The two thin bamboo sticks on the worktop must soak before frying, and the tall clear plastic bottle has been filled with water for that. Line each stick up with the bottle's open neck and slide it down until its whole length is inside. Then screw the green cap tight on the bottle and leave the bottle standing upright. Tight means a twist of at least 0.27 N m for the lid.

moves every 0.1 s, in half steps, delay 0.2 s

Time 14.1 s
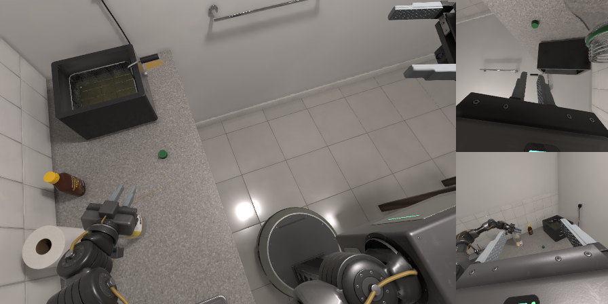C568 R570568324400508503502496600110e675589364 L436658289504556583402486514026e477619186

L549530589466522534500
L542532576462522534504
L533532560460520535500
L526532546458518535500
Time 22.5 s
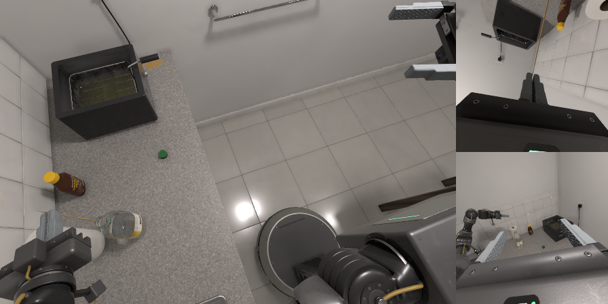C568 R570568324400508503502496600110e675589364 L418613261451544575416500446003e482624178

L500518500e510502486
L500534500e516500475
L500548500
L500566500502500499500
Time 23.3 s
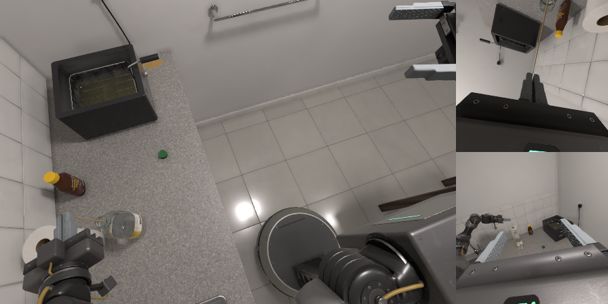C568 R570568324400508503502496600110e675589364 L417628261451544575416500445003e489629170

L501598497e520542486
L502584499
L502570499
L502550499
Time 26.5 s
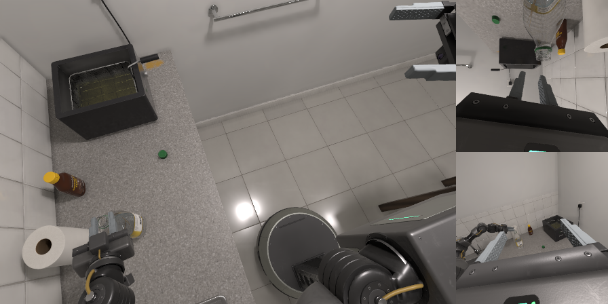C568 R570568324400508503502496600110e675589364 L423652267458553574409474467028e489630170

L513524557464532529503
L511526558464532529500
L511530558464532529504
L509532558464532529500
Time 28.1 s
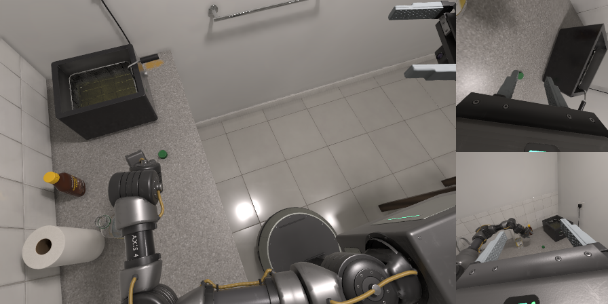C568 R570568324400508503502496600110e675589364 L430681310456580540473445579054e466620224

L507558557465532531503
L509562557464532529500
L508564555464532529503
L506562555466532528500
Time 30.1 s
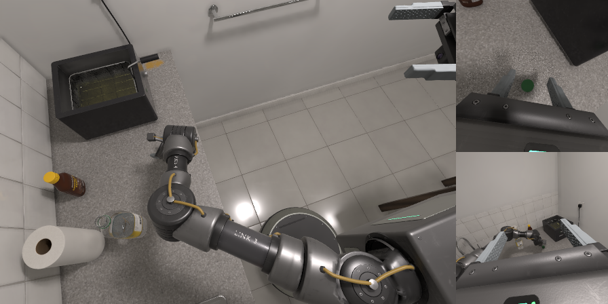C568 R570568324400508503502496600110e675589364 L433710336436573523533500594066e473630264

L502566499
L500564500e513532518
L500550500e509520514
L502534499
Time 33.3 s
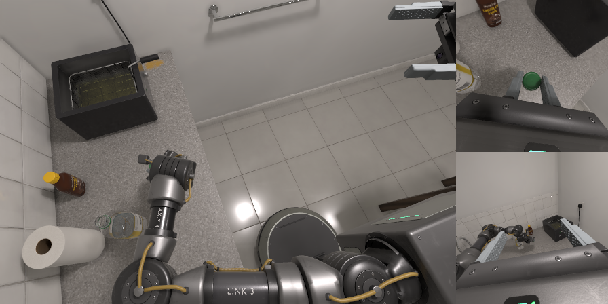C568 R570568325400508503502496600110e675590364 L439684306441573535552500586035e467619219

L495426408500520500500
L490430405499522498500e543524383
L483432406499522498500e544526396
L476438404499522498500e547514399
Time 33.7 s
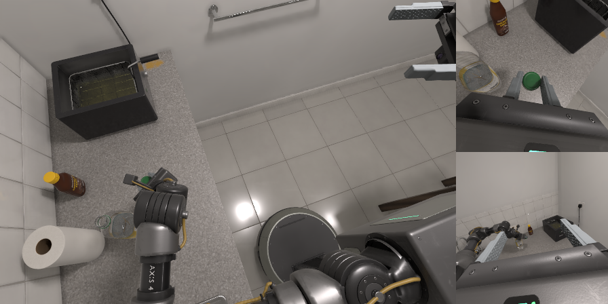C568 R570568324400508503502496600110e675590364 L439669289446573542562500578035e473621196

L470442404500524500500e551494408
L460446406500524500500e551486414
L454450406501524502500e546484429
L454460417501522502500e538480447
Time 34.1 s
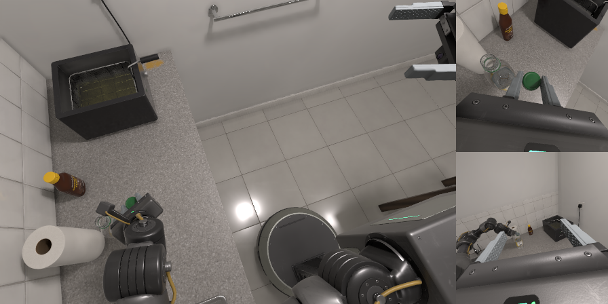C568 R570568324400508503502496600110e675589364 L434658270454573550573500568035e482622178

L455470427500520500500
L466480451500514500500
L477488468500508500500
R501500502 L490494485
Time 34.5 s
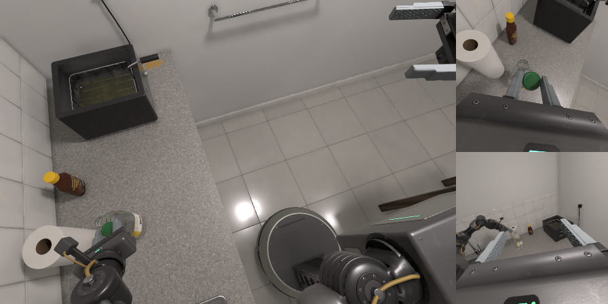C568 R570568324400508503502496600110e675589364 L426650255462573556582500557035e488619171

hold
hold
hold
hold
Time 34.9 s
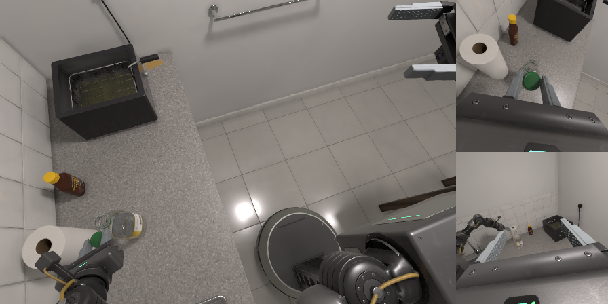C568 R570568324400508503502496600110e675589364 L423649252463573557584500555035e488618170

L498504505503502501500
L493506511506502504500
L488510519511500507500
L483514528515500511500
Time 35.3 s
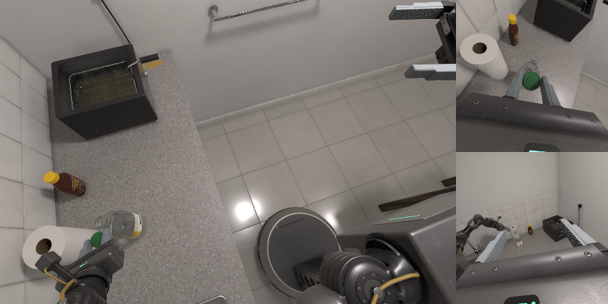C568 R570568324400508503502496600110e675589364 L423650252463572558584500554035e488619170

L479520534520500514500
L476522537523500515500
L480522531522500513500
L486520525516500509500
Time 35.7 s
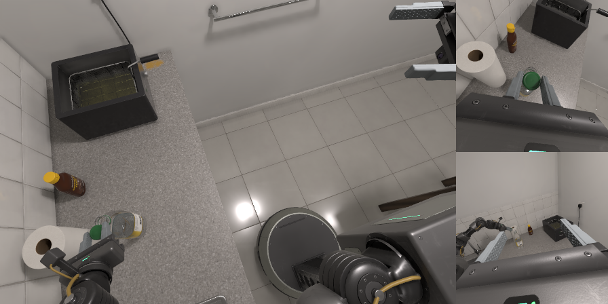C568 R570568324400508503502496600110e675589364 L420653258458563565584500554035e490624169

L492518514508500505500
L498516505
L499510503
L498504505
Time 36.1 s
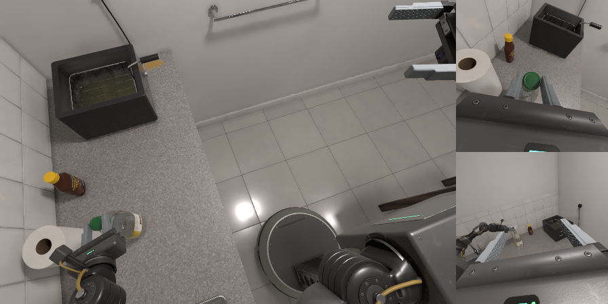C568 R570568324400508503502496600110e675589364 L417657262455555570584500554035e490627168

L495500508
L495500508
L497502508494500496500
L498502505486498492500e481486522
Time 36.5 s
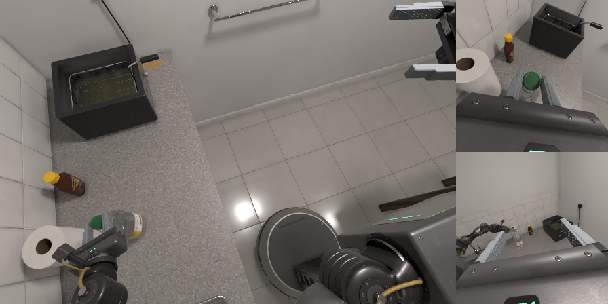C568 R570568324400508503502496600110e675589364 L416658263455555570584500554035e490627169

L499504503480498486500
L499506503475500486500
L501508502477500485500
L503510501481500488500
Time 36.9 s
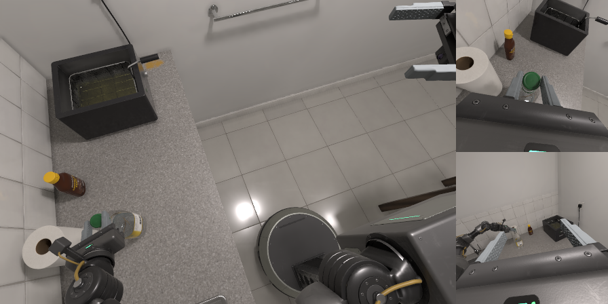C568 R570568324400508503502496600110e675589364 L416658264458563565584500555035e485623174

L502508499486500492500
hold
hold
L500498500
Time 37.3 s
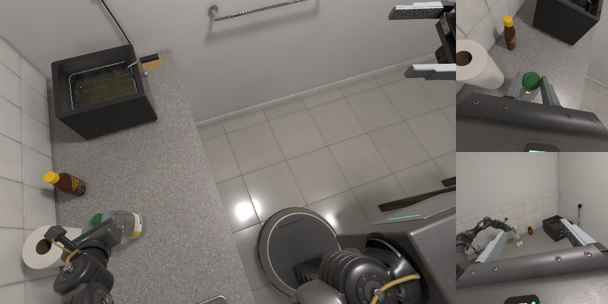C568 R570568324400508503502496600110e675589364 L416660264463573557584500554035e481620179

hold
L500502500
L502506499
L501510497
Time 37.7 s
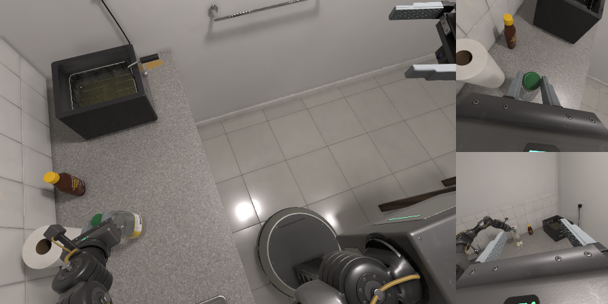C568 R570568324400508503502496600110e675589364 L416660264463573557584500554035e481620179

L501510497
L502506499500508500500
L503502501502522499500
L503500501500536500500
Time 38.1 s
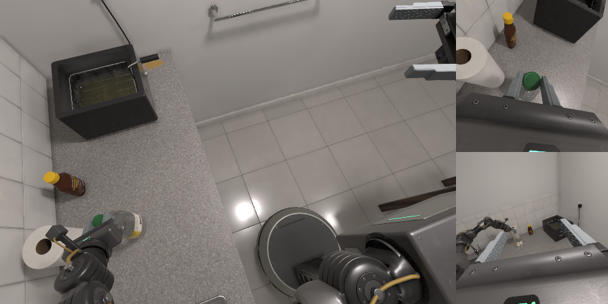C568 R570568324400508503502496600110e675589364 L416661263463573557584500554035e482620179

L503502501500542500500e486498518
L503502501500542500500
L500502500498542501500
L500502500500534500500
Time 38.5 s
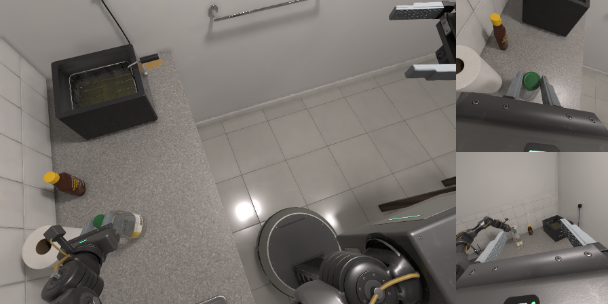C568 R570568324400508503502496600110e675589364 L417661264477573564594500534035e480620182

L500500500500520500500
L500500500500506500523
hold
hold
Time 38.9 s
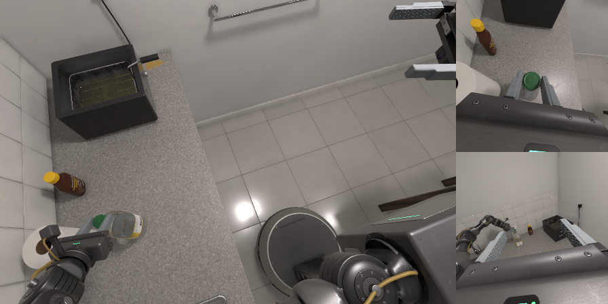C568 R570568324400508503502496600110e675589364 L417661264490573567599500515035e477618186

hold
hold
hold
hold
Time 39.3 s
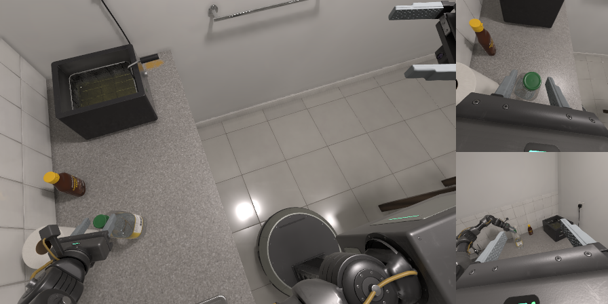C568 R570568324400508503502496600110e675589364 L417662264489573567599500516058e478618186

hold
L502492493500500500540
L503488486503500501540
L503498480511502502540
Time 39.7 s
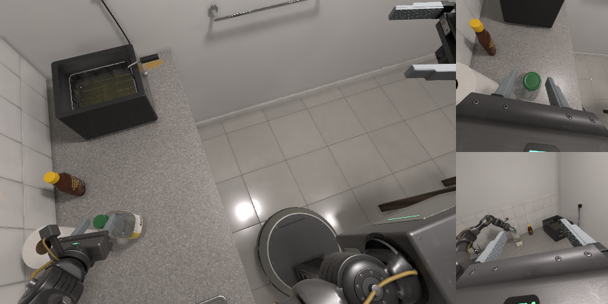C568 R570568324400508503502496600110e675589364 L417661264489573567599500516058e478618186

L502516478522504502536
L502538476534506504500
L503554475543506505500
L504568477547506506500e539578455
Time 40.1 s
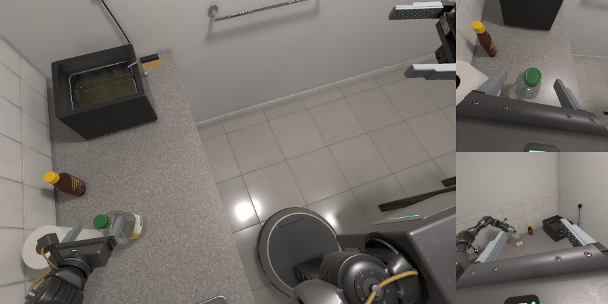C568 R570568324400508503502496600110e675589364 L417662260490566574599500514107e482621179

L504576481546506504500e529590476
L502586499536504504500
L499594515525502503500
L499602532514500503500
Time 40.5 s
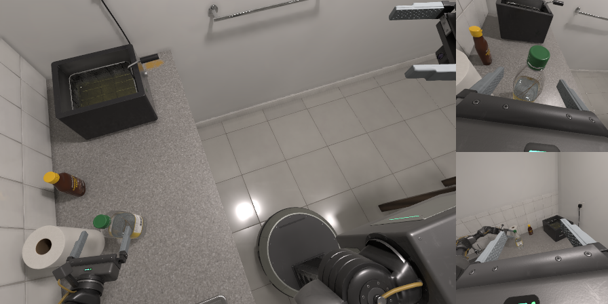C568 R570568324400508503502496600110e675589364 L417675256491542590599499510110e487636174

L498604539
L498594539
L495580532e491554548
L494558519e495558549
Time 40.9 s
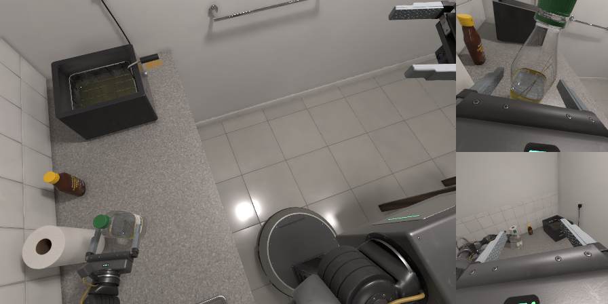C568 R570568324400508503502496600110e675589364 L417694262491534594600500509110e485647181

L499538515e497554542
L502520510e497530527
Le497510510
hold
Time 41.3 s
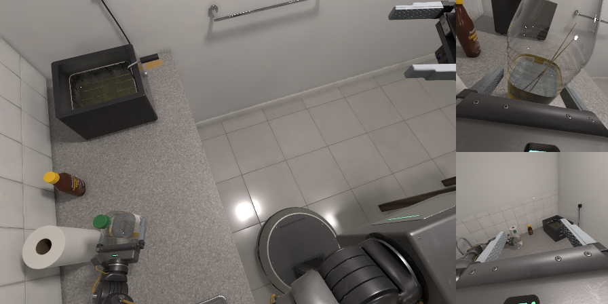C568 R570568324400508503502496600110e675589364 L417705266491534594600500510110e484657189

hold
hold
hold
L500500500500500500460
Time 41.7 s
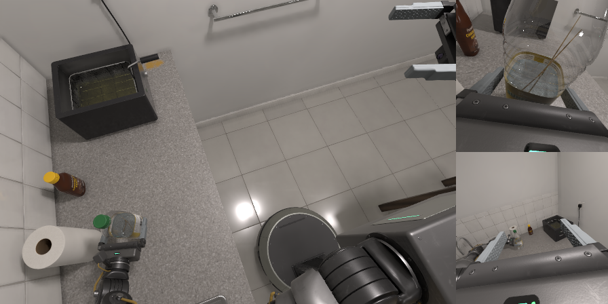C568 R570568324400508503502496600110e675589364 L417705266491534594600500510110e484656189

L502500499500500500460
L502498499500500500460
L502498499500500500460
L500498500500500500460
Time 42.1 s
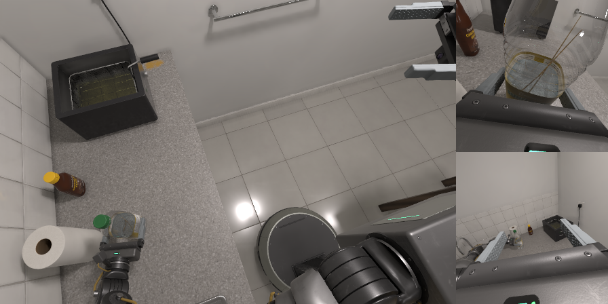C568 R570568324400508503502496600110e675589364 L417706266491534594600500510084e484656189

L500498500500500500490
L500498500500500500490
L500498500500500500490
hold
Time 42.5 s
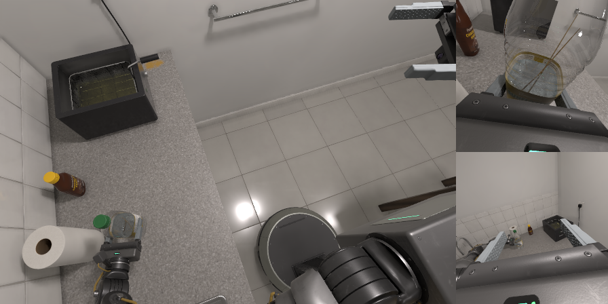C568 R570568324400508503502496600110e675589364 L417705266491534594600500510078e484656189

hold
hold
hold
hold
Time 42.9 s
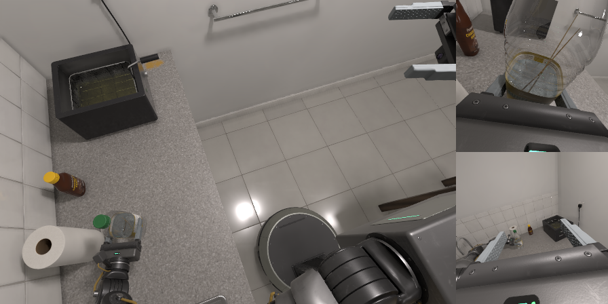C568 R570568324400508503502496600110e675589364 L417705266491534594600500510078e484656189

hold
hold
hold
R500502494503500497500 L500486500
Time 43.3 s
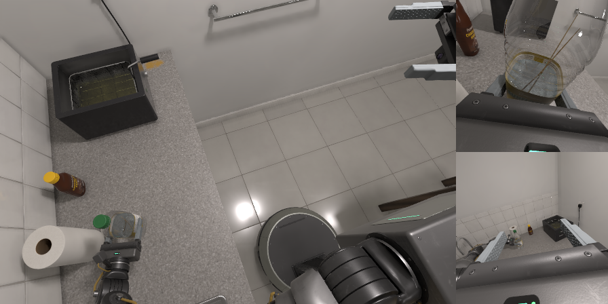C568 R570568324400508503502496600110e675589364 L417705266491534594600500510078e484656189

R497506486506498493497 L503474501500502500500
R493512471510498486500 L519458506500508500500
R490518457514496480500 L540454510500516500500
R485524439519494471496 L567456518503528501500e498480488
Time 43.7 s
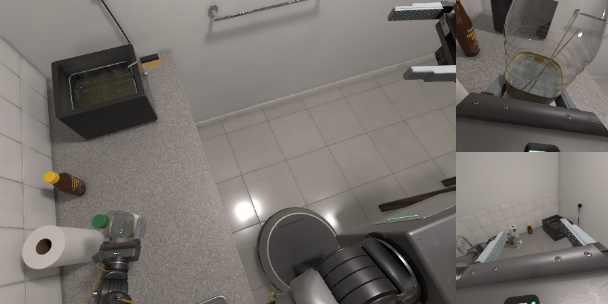C568 R569569323401511502501494600109e674586363 L417703267492535593600500509078e484655187

R481534428524492463491 L586464523503536501500e493480494
R478544420530488454500e454398434 L598472527502542499500
R479554422532486449494e459398426 L600476526500544500500
R486564430533482447500e459412426 L606476526500544500500
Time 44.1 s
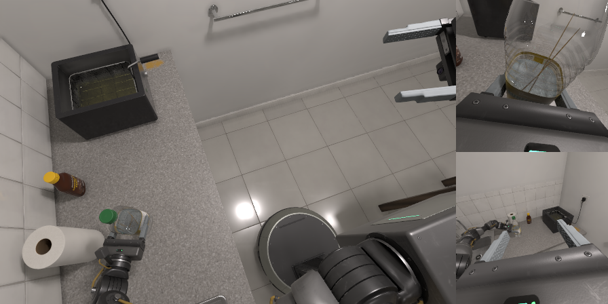C568 R566574311405530501495481598098e666571354 L429696270508534594600500491078e484651185

R498570443531478447495e467426429 L610476525500544500500
R506576459531474447500e467446440 L617478526502544499500
R512582476530472448495 L619482527502544499500
R517590489525470448500e462476461 L624486528500542500500e490466502
